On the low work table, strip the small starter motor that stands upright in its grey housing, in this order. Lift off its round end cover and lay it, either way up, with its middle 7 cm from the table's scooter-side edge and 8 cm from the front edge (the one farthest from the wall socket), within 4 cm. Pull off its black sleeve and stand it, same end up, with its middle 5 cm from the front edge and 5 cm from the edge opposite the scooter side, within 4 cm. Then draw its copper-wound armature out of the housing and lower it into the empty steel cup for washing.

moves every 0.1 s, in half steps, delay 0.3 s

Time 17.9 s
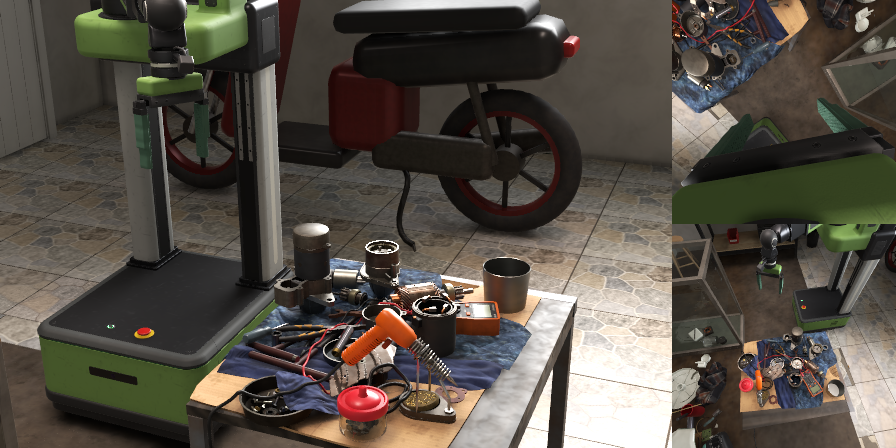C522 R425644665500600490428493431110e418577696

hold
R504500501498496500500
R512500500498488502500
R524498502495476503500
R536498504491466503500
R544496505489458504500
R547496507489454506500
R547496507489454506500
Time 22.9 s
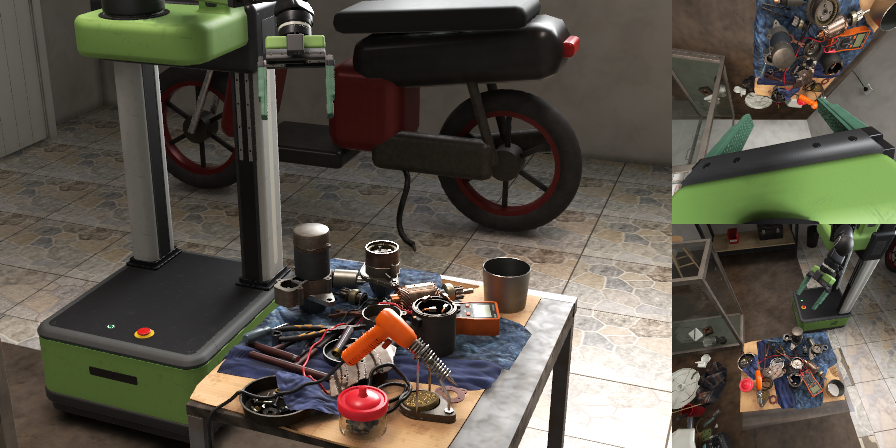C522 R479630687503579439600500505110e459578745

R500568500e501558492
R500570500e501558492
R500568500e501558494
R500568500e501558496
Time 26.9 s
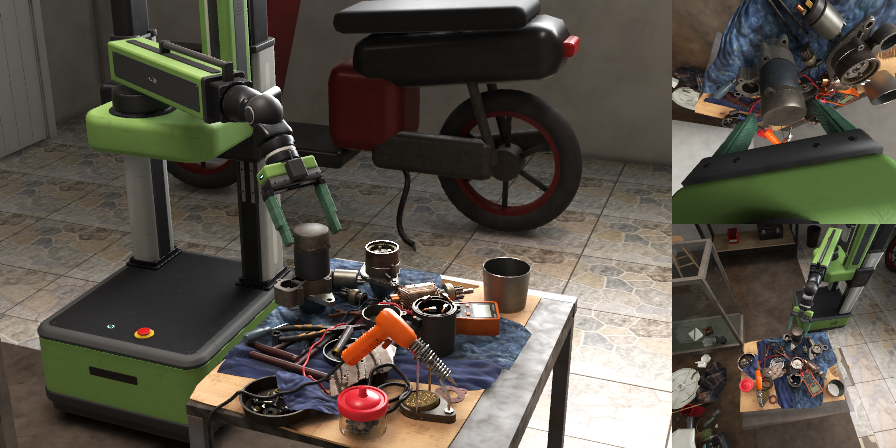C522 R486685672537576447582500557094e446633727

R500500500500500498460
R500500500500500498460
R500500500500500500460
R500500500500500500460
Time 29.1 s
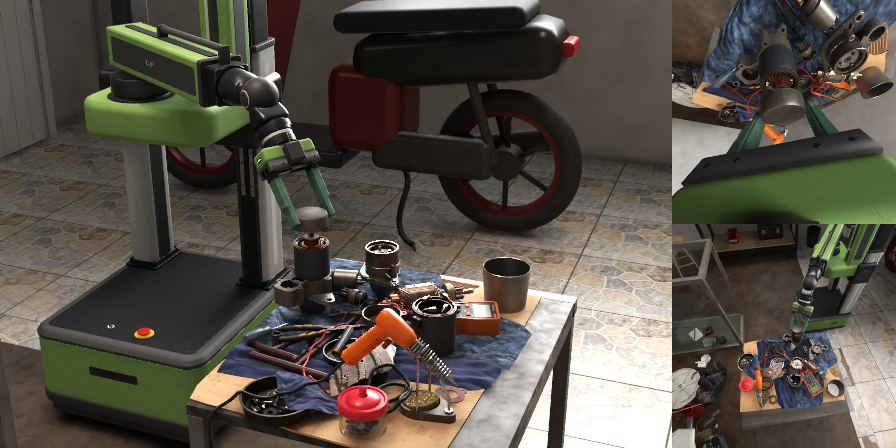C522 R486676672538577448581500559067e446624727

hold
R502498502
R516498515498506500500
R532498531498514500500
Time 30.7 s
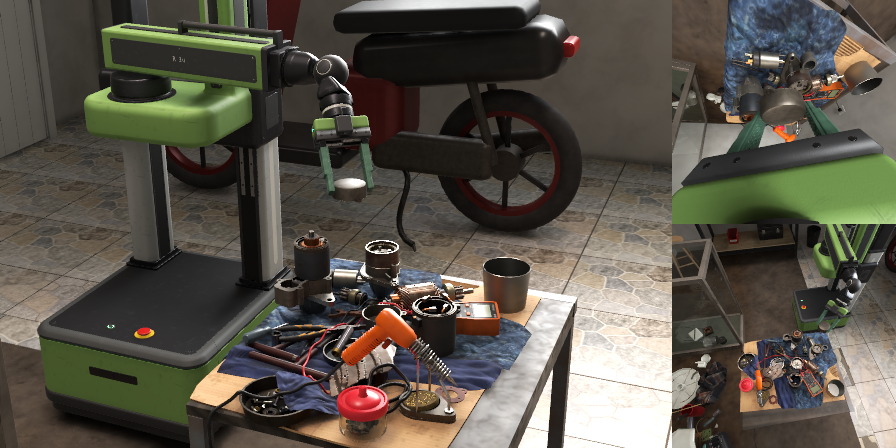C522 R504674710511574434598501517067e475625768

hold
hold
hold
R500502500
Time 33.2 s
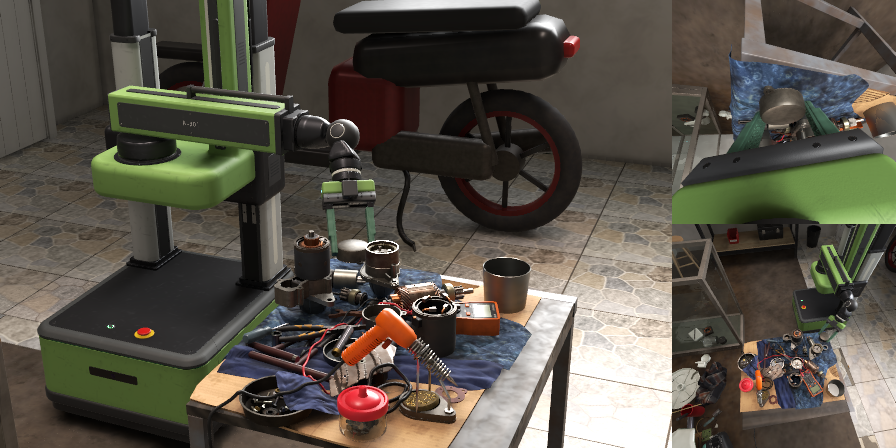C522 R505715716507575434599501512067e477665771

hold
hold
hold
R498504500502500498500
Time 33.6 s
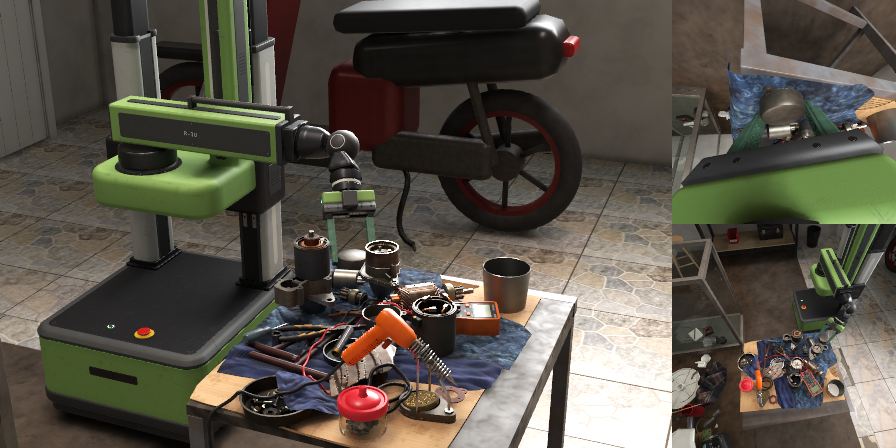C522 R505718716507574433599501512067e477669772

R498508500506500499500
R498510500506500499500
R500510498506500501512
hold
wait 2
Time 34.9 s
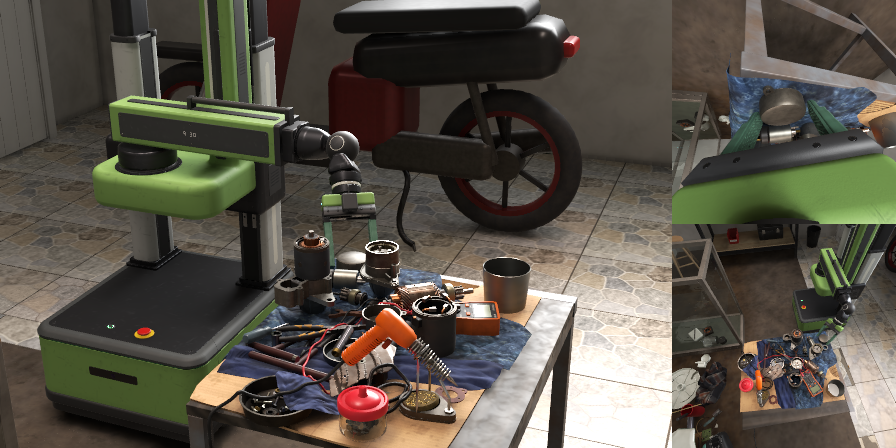C522 R505720716507577436599500512079e477668770

R500428500e497442508
R500430500e497442506
R500432500e497442504
R500434500e498442502
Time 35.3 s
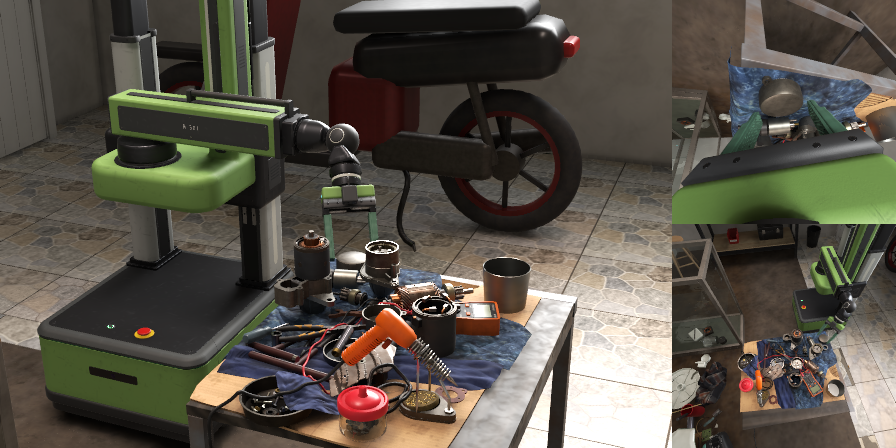C522 R505713716507576435599500512079e477661771

R500434500e498442502
R500442500e500442498
R500454500e501448494
hold
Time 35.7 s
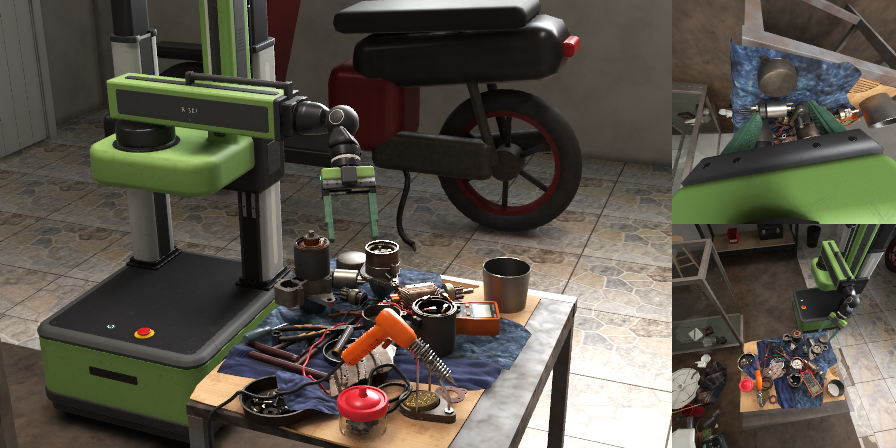C522 R505702716508575435599500512079e477651771

hold
hold
hold
R491494478496500499500
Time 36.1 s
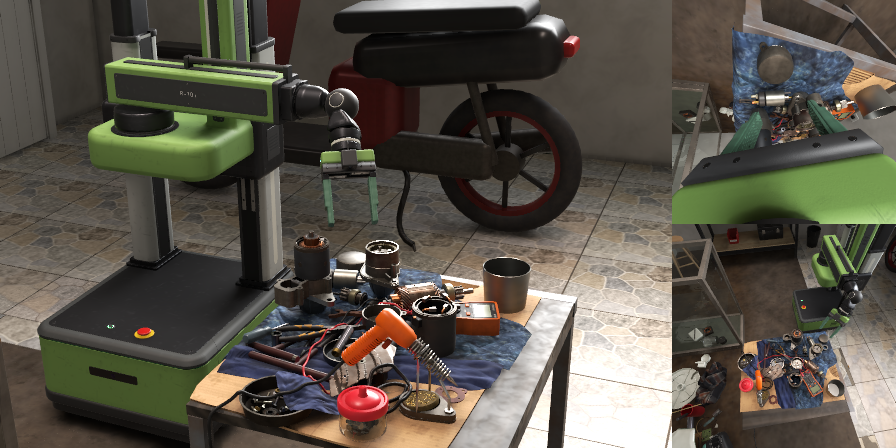C522 R505695716507577436599500512079e477644770

R484488457492502499500
R469482424488502498500
R460478405488500498500
R444482392490500498500
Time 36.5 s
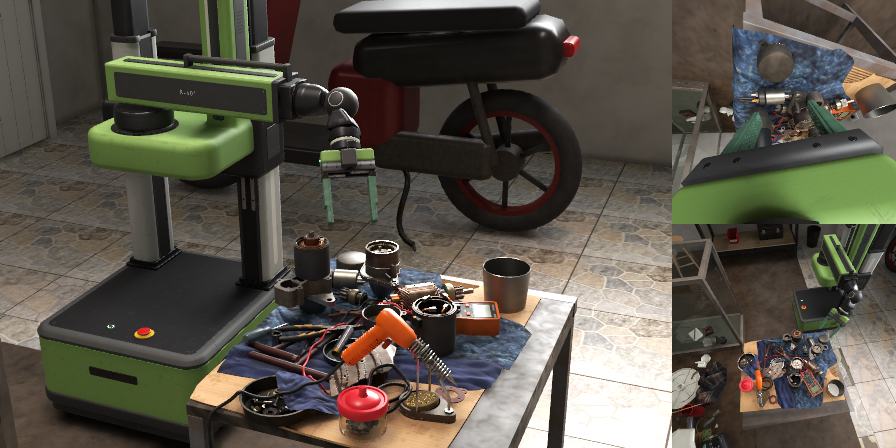C522 R503695714507576435599500511079e476644768

R436490393
R429504408502500500500
R430514428508500501500
R441516452510502502500
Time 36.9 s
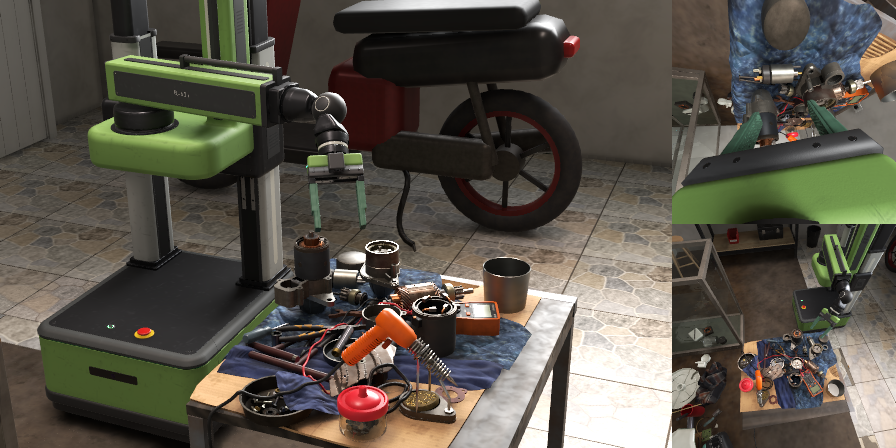C522 R495692697508572431599500511079e469644757

R456514469510502502511
R472510483
R483506491504500501500
hold
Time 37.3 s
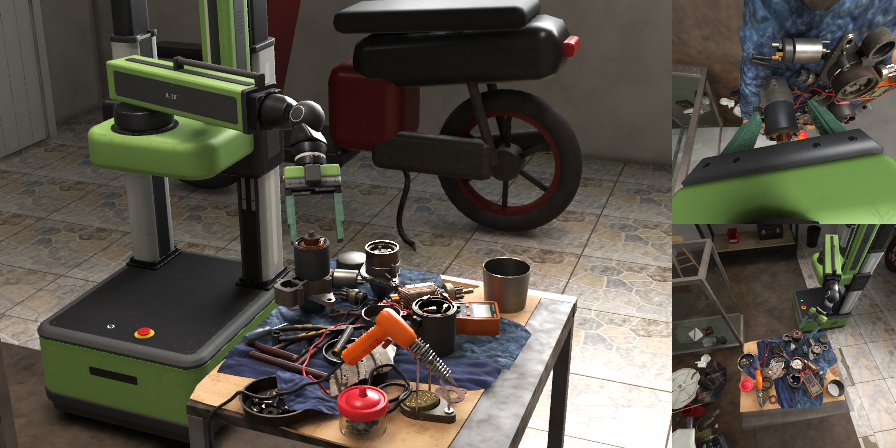C522 R485695687507575435599500511084e461644748

hold
hold
hold
hold
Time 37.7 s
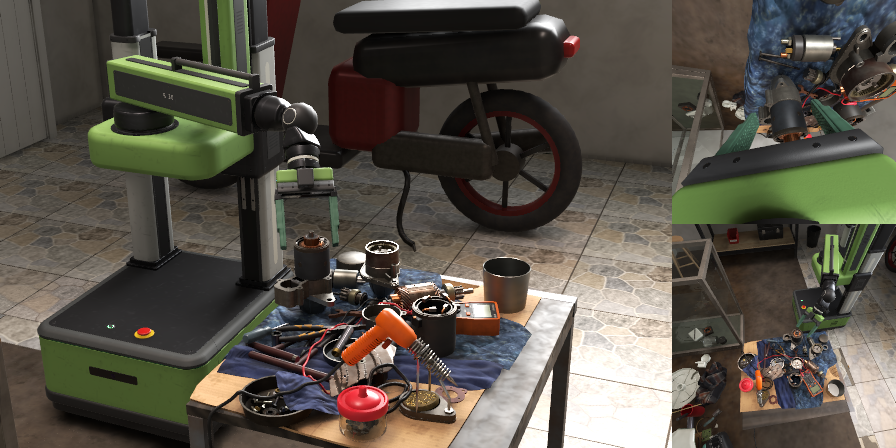C522 R483695686507576436599500511090e460644746

R501500480
R504500462
R506500446
R509498445
R508498449
R505498454
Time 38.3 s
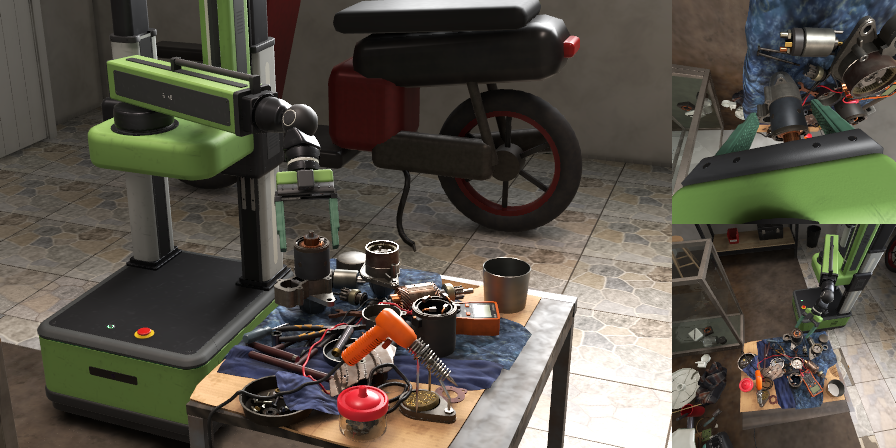C522 R483695681507576436599500511090e460644742

R504498464
R502498474
hold
hold
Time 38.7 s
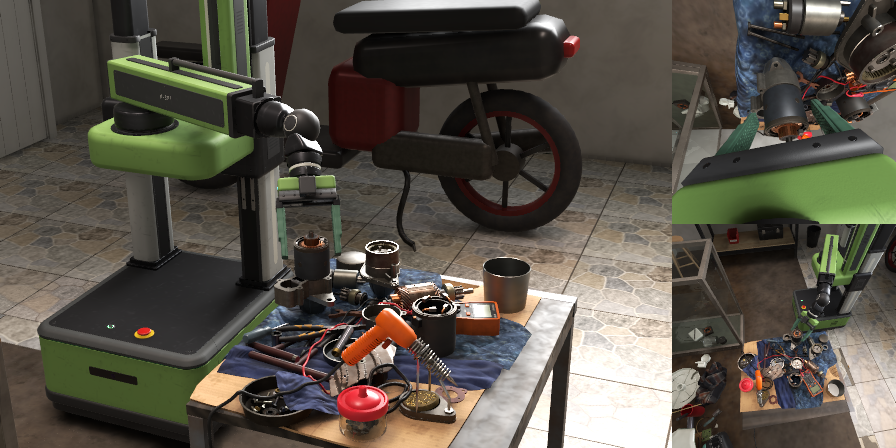C522 R484695674507576436599500511090e462644734

hold
R500498498500500500460
R500498498500500500460
R500498500500500500460
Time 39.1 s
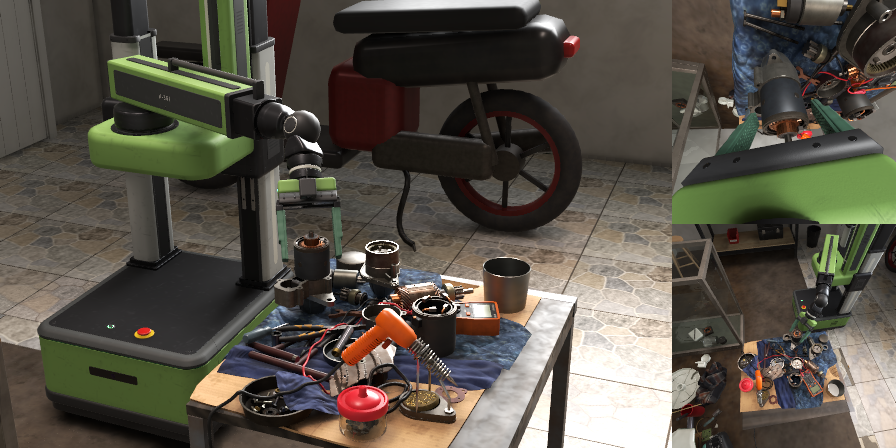C522 R485695672507576436599500511090e462644733

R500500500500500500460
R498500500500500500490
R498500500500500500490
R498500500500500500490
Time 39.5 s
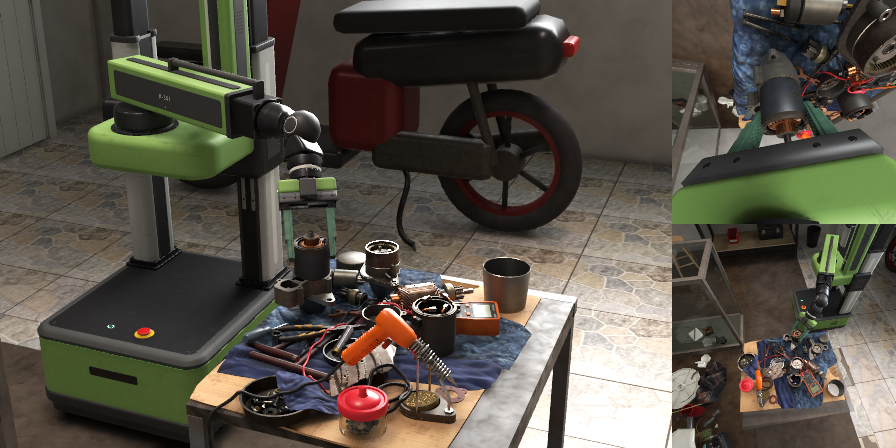C522 R485695672507576436599500511066e462644733

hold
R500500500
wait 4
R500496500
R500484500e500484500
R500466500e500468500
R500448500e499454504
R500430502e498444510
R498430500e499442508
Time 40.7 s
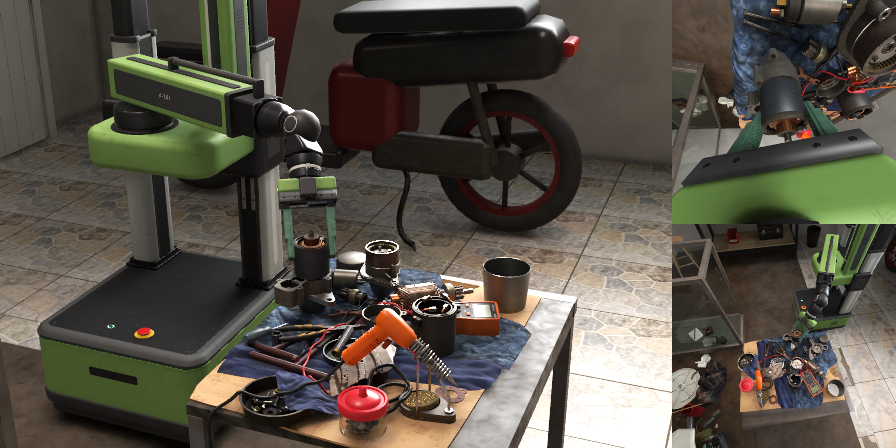C522 R485693672507576436599500511066e462642733

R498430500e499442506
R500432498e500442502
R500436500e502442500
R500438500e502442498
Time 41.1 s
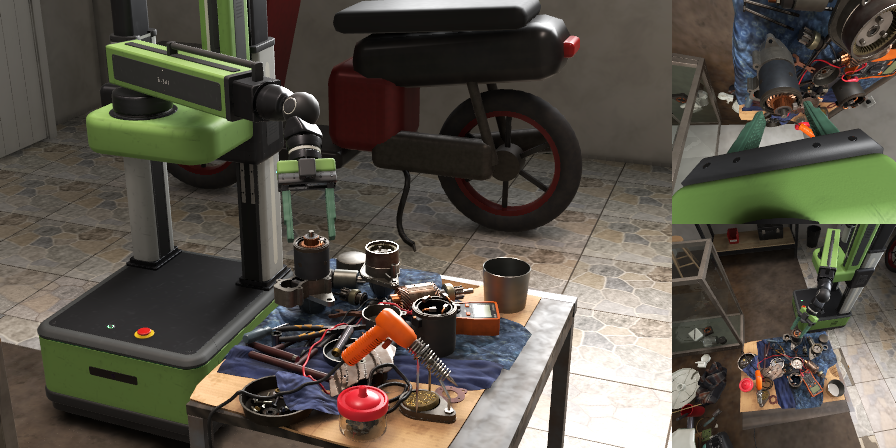C522 R484683672507575434599500511066e462632734

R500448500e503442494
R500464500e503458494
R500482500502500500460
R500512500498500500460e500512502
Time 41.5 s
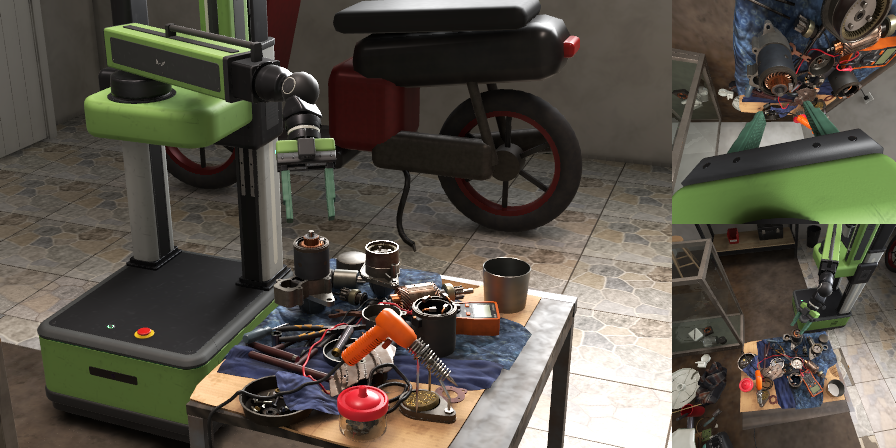C522 R485673672507575435599500511056e462622733

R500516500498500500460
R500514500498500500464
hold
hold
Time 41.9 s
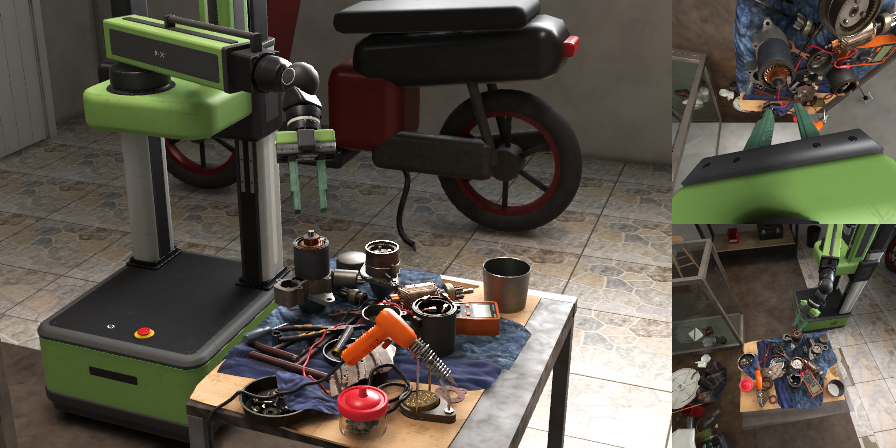C522 R485672672507576435599500511021e462622733

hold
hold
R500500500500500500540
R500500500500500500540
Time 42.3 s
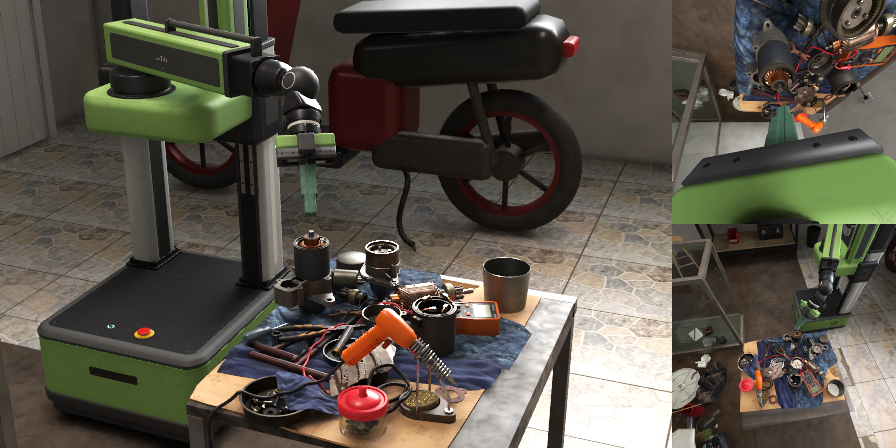C522 R485673672507575435599500511000e462622733

R500500500500500500540
R500500500500500500540
R500500500500500500540
R500500500500500500540
R500500500500500500533
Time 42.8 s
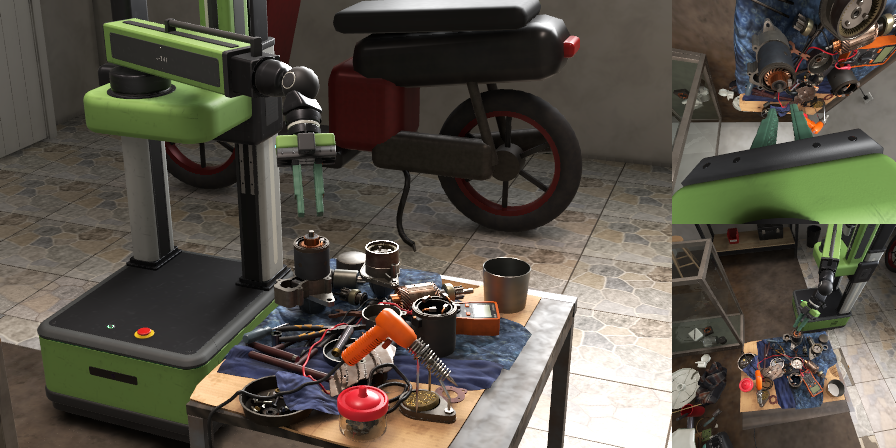C522 R485673672507575435599500511038e462622733

hold
hold
hold
hold
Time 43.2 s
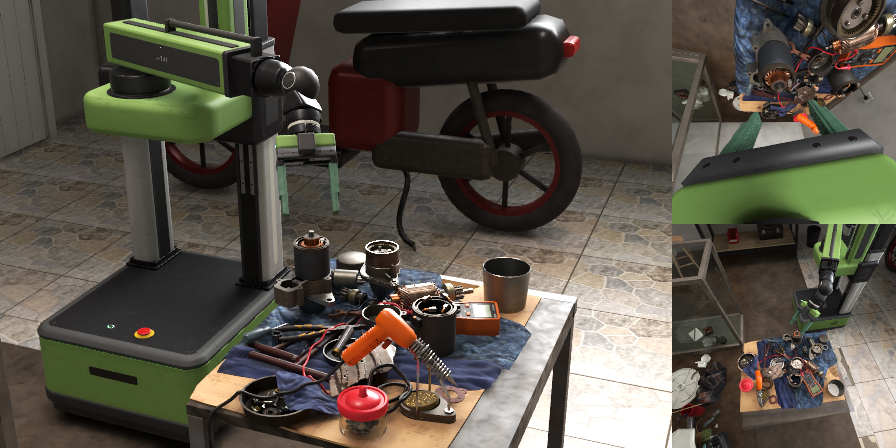C522 R485673672507575435599500511092e462622733

hold
R498504498
R498516498e500516500
R500532500e500534500
R500552500e501546496
R500566500e501554494
R500570500e501558492
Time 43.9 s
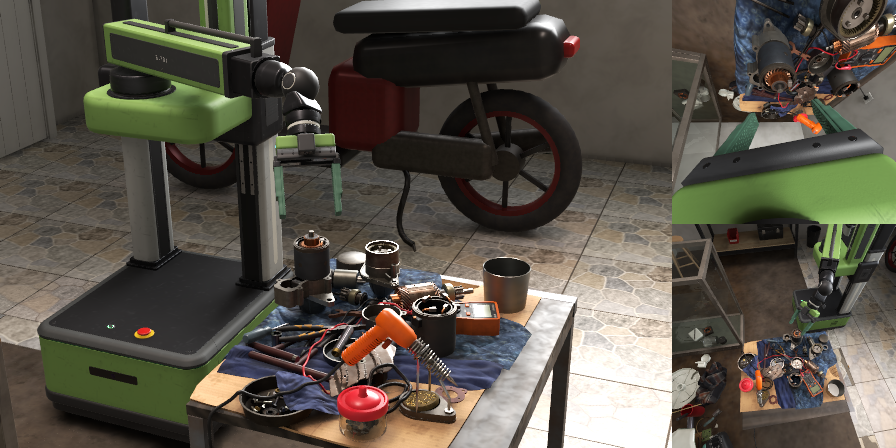C522 R484674672507575435599500511092e462624733

R500568500e501558494
R500566500e500558498
R500560500e500558500
R500550500e499556506
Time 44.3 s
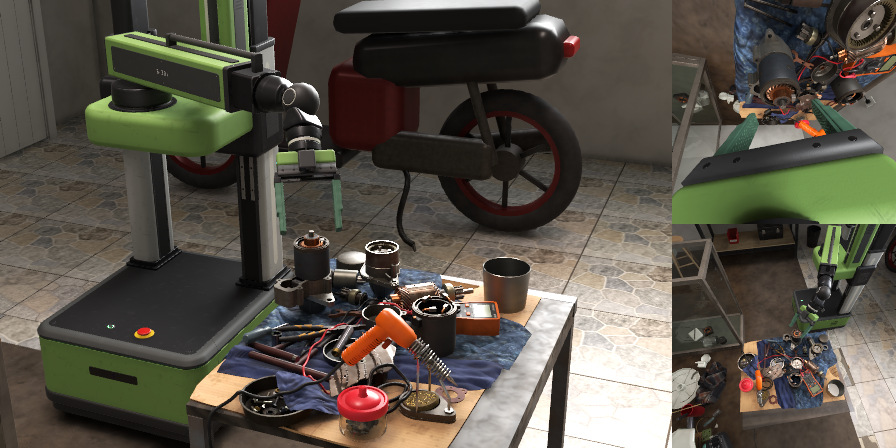C522 R485684672507576436599500511092e462634733

R500532500e499538506
hold
hold
hold
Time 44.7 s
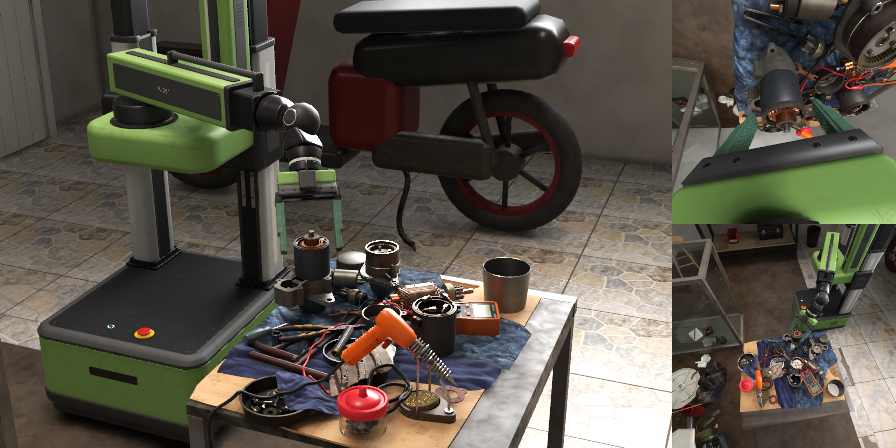C522 R485693672507576435599500511092e462643733

R500502500502500500500
R500506500504500501460
R500506500504500501460
R500504500502500500460
R500502500500500500460
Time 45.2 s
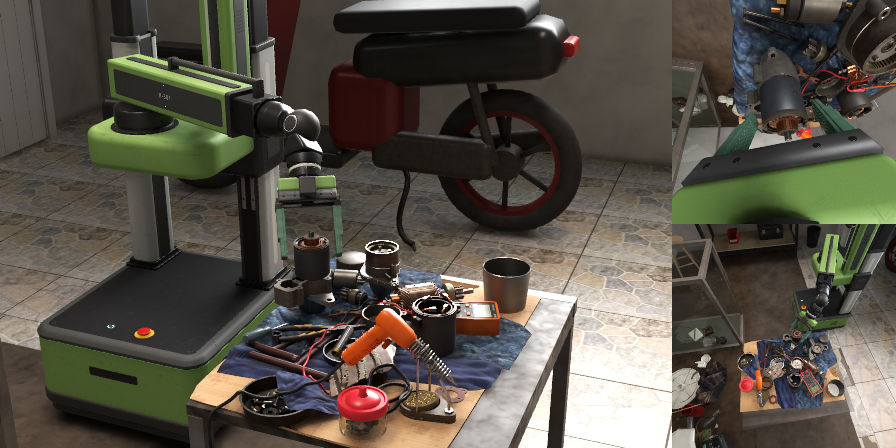C522 R485694672507576435599500511092e462644733

R500500500500500500490
R500500500500500500490
R500500500500500500490
hold
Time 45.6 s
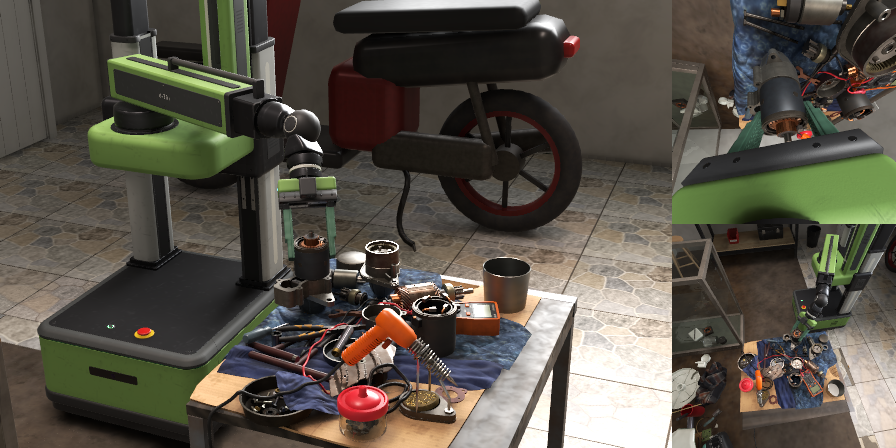C522 R485695672507576436599500511065e462644733

hold
R500498500
R500486500e502486500
R500468500e502468500
R500448500e500452502
R500432500e499444508
R500426502e498442510
R500428502e498442510
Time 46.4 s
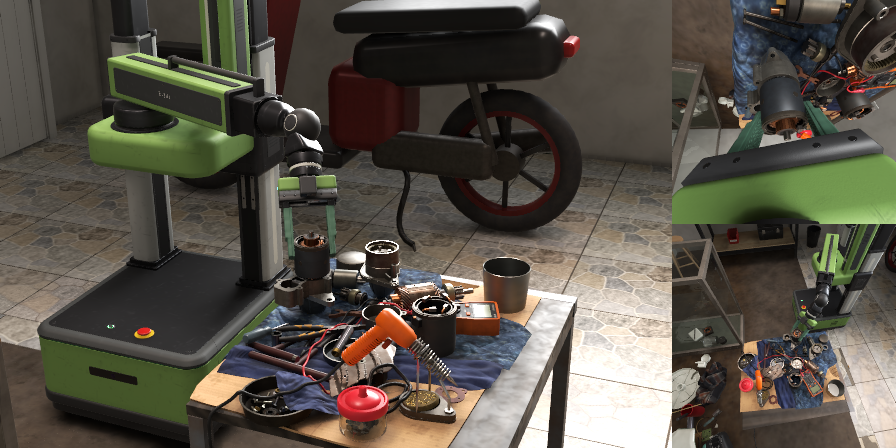C522 R485692672507577436599500511065e463640733

R500430502e499442506
R500432500e499442504
R500436500e500442502
R498444500e501442496
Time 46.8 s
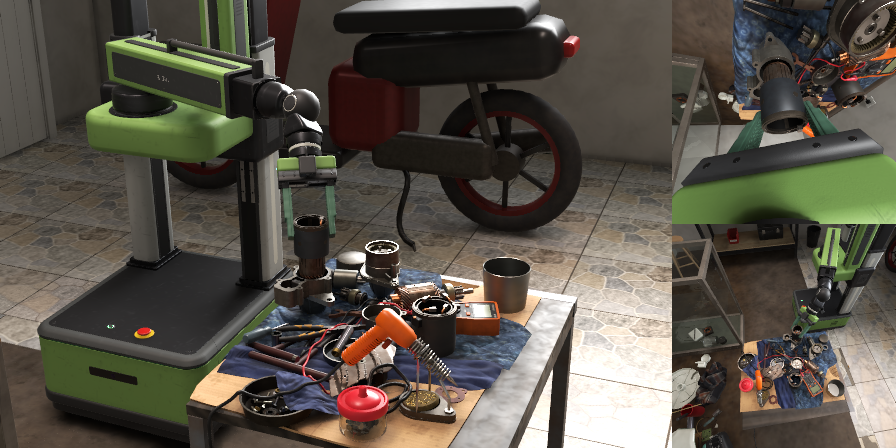C522 R485681672507575435599500511065e462630734

R498460502e501456492
Re501476494
hold
hold
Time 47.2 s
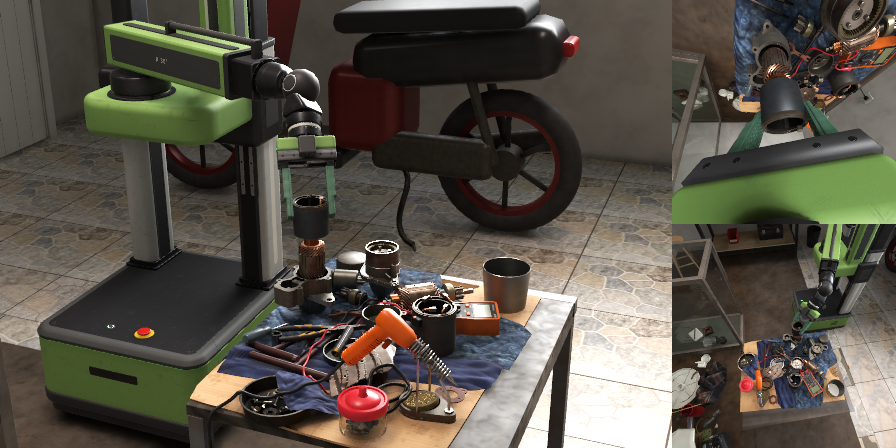C522 R485672672507576435599500511065e462620733

R500500500
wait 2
R497498479500498500500
R495498455498494500500
R488498419498490500500
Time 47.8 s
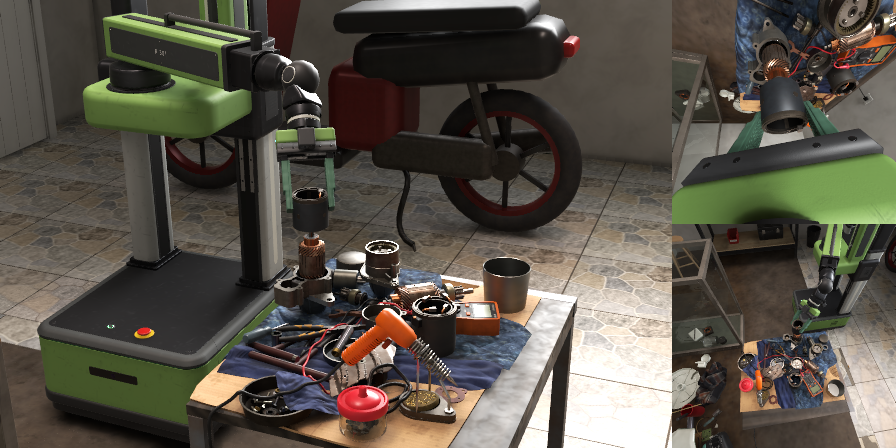C522 R485670672507577436599500511065e462619733

R482496394498486500500
R475496379498484500500
R467496373496484499500
R461494374496484499500
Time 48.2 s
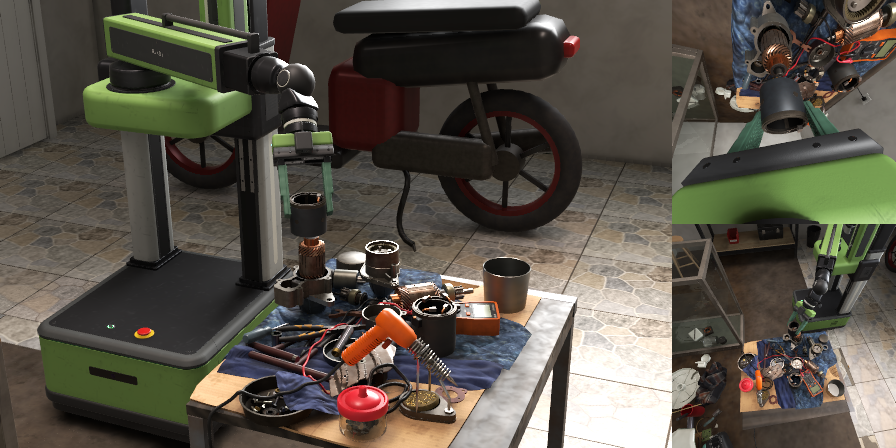C522 R483670661510577436599500516065e460619723

R455494375496484499500
R448494379498484500500
R442494382498484502500
R435494385498484500500
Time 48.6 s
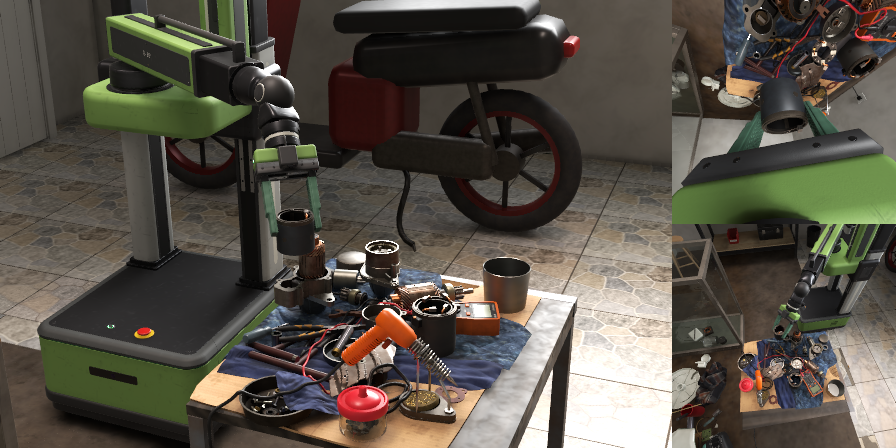C522 R477670640517576437597500525065e453619703

R431494388496484499500
R426494391496484499500
R423494397496484499500
R423496407496486499500
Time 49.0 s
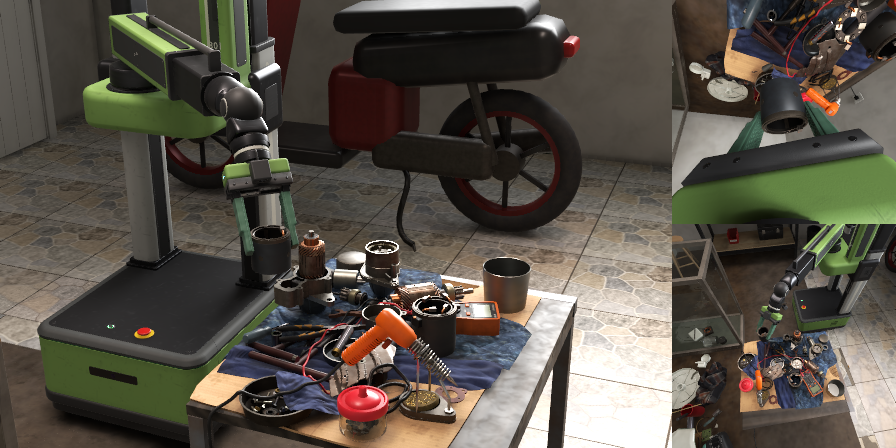C522 R467669620523575438594500534065e441619684

R429496422498488500500
R443496440498490500500
R456496457
R471496475498496500500
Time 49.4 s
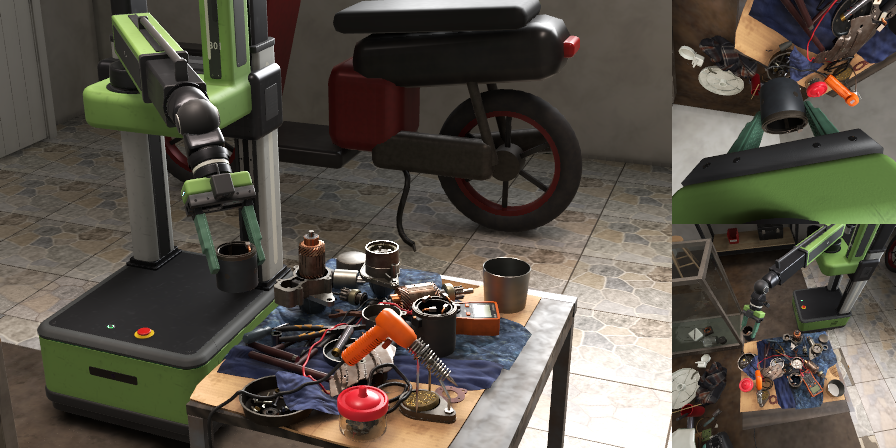C522 R454669604529574439590500543065e428619669

hold
R494498497
hold
hold
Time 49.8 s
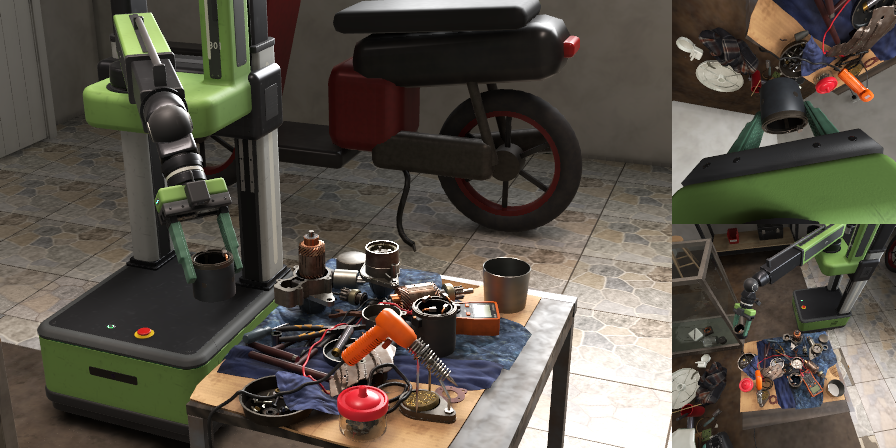C522 R448669598530574440589500546065e422619663

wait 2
R500504502e500508502
R500516502e500520502
R500530502e500534502
R500546500e502544498
R500558500e503552496
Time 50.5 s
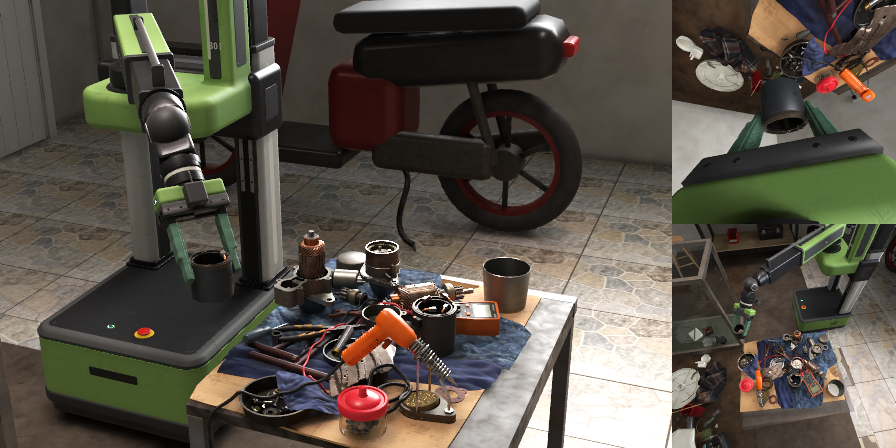C522 R448669598530574440589500546065e421620663

R500566500e503558494
R500566502e503558494
R500566502e503558496
R500562502e500558498
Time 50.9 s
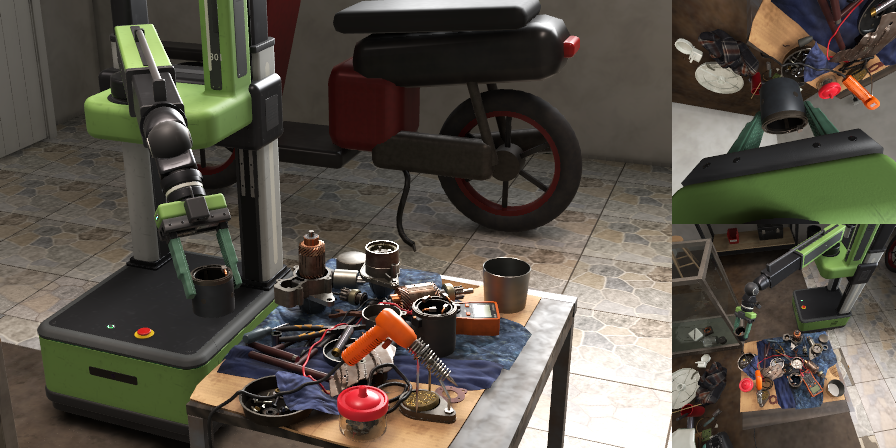C522 R448678598530574440589500546065e422628662

R500564500e500558498
R500562500e500558500
R500564502e500558498
R500564502e500558500
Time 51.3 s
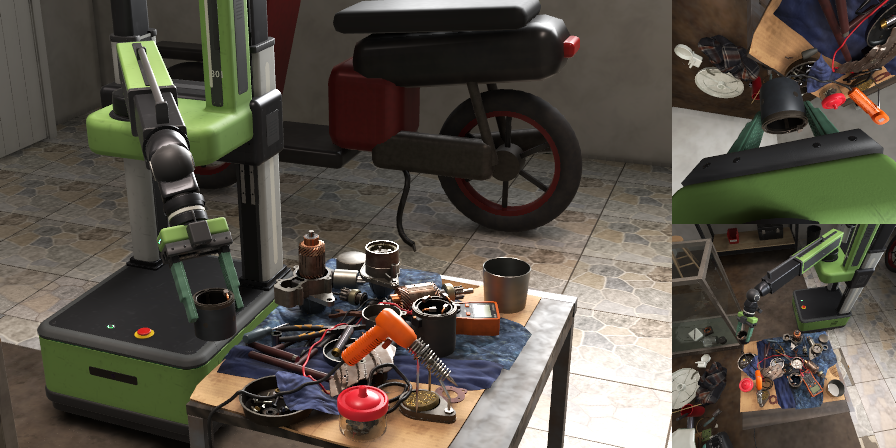C522 R448688598530575441589500546065e422638662

R500564502e500558500
R498562500e500558500
R498562500e500558500
R498560502e500558500
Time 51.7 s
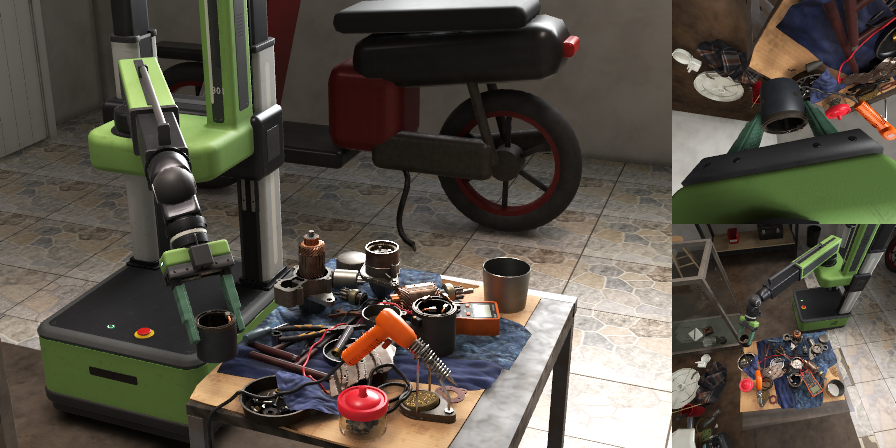C522 R448699598530575441589500546065e422648662

R500556502e499558504
R500548502e497556508
R500534500e497542506
R500518500e500524502
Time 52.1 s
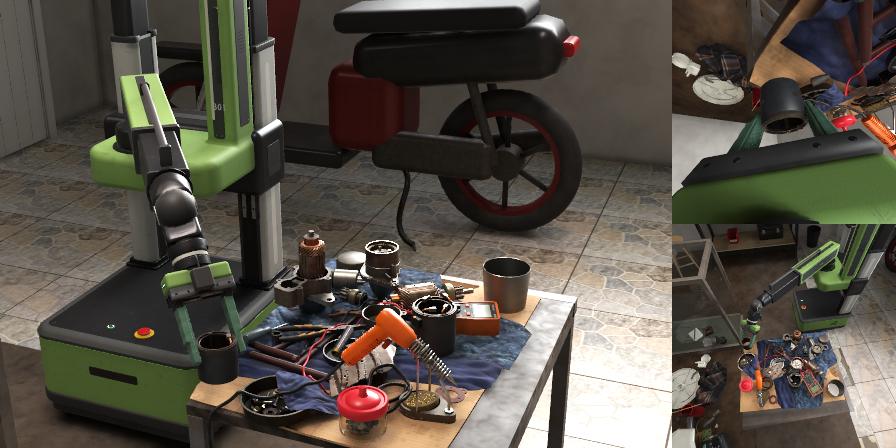C522 R448708598530575441589500546065e422658662

hold
hold
hold
hold
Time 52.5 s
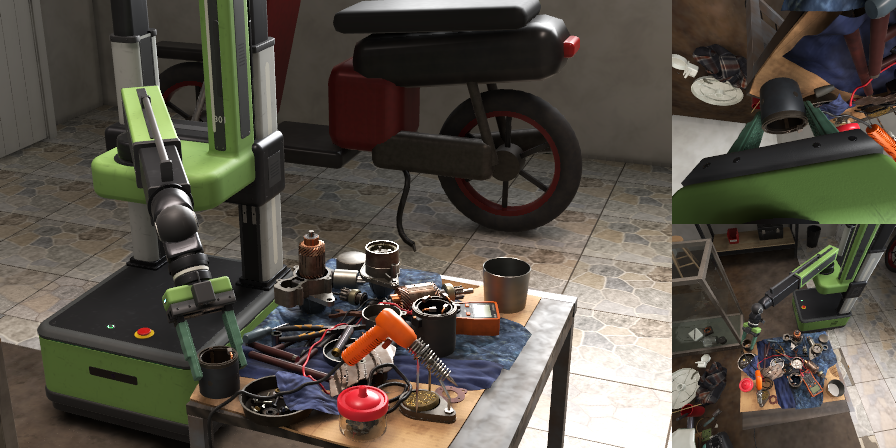C522 R448713598531574440589500546065e422663663

R500502502502500500500
R500506502504500503500
R500508502506500503500
R500510500506500503518
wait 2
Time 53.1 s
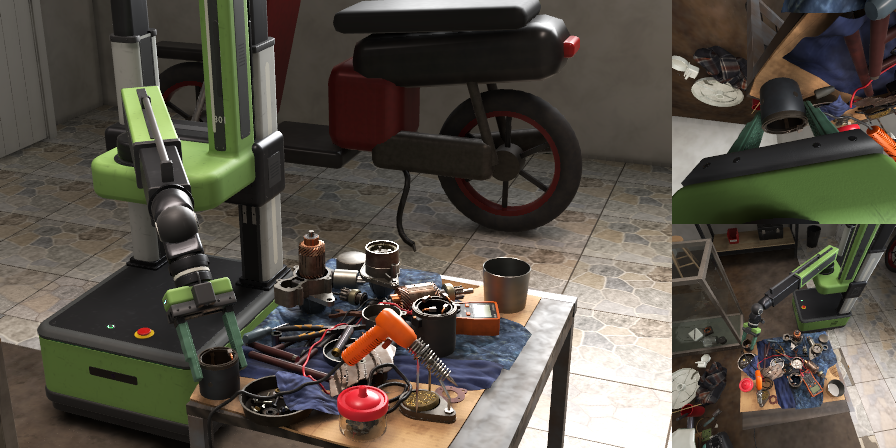C522 R448714598530575441589500545065e422663662

hold
hold
hold
hold
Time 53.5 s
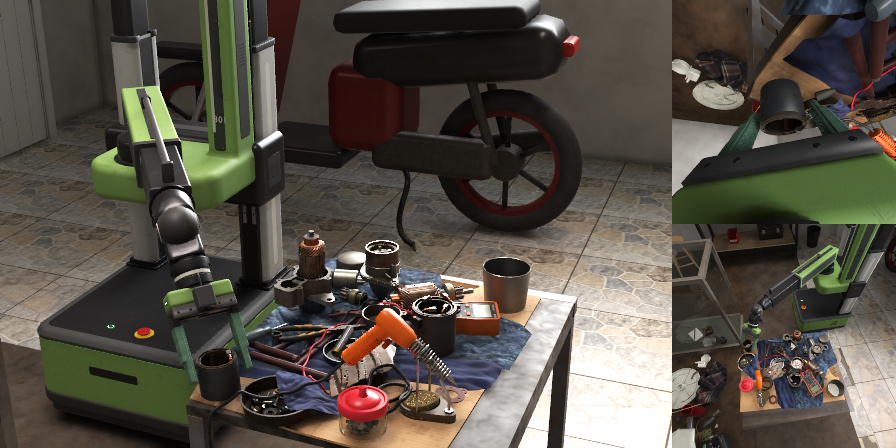C522 R448715598529576443589500545083e422663661

R500496500
R500484500e500486500
R500466500e500468500
R500448500e498454502
